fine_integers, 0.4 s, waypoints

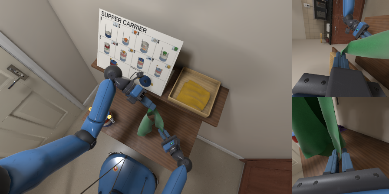R 483 -74 170, 52 79 -32, 83 -55 -1, 14. L 502 15 428, -7 -88 -46, 9 46 -88, 2. Base. Camera 293 -51 1037, 36 17 -92, 47 -88 2
48262,-7437,17012,-19175,-10268,-13793,1378,50184,1455,42797,-1746,-26680,16161,179,0,0,0

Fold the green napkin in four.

48094,-7743,17264,-19178,-10269,-13794,1378,50181,1456,42800,-1753,-26679,16165,289,12,0,0
